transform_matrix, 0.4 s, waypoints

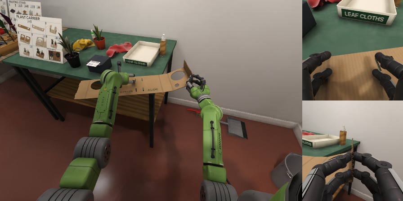R 712 -310 937, 100 1 1, 1 -99 15, 0, tips 19 -6 146, 18 6 147, -18 5 146, -18 -6 146. L 832 72 890, 81 -15 -56, -18 -98 0, 80, tips 18 48 146, 18 -48 147, -18 -48 147, -18 48 147. Base. Head -6 45. Camera 111 -11 1407, 70 -8 -71, -11 -99 0
right matrix: -0.007 0.013 1.000 0.712 0.147 -0.989 0.014 -0.310 0.989 0.147 0.005 0.937; gripper: 0.000; thumb: 0.019 -0.006 0.146; index: 0.018 0.006 0.147; middle: -0.018 0.005 0.146; ring: -0.018 -0.006 0.146
left matrix: 0.555 -0.177 0.813 0.832 -0.099 -0.984 -0.148 0.072 0.826 0.002 -0.564 0.890; gripper: 0.080; thumb: 0.018 0.048 0.146; index: 0.018 -0.048 0.147; middle: -0.018 -0.048 0.147; ring: -0.018 0.048 0.147
base: 0.000 0.000 0.000
head: -0.111 0.792

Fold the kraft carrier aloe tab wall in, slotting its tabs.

right matrix: -0.007 0.016 1.000 0.713 0.442 -0.897 0.018 -0.289 0.897 0.443 -0.001 0.955; thumb: 0.019 0.026 0.124; index: 0.018 -0.039 0.109; middle: -0.018 -0.039 0.110; ring: -0.018 0.035 0.111
left matrix: 0.563 -0.176 0.808 0.832 -0.101 -0.984 -0.145 0.073 0.820 0.000 -0.572 0.879; gripper: 0.081; thumb: 0.018 0.048 0.147; index: 0.018 -0.049 0.147; middle: -0.018 -0.050 0.146; ring: -0.018 0.054 0.146
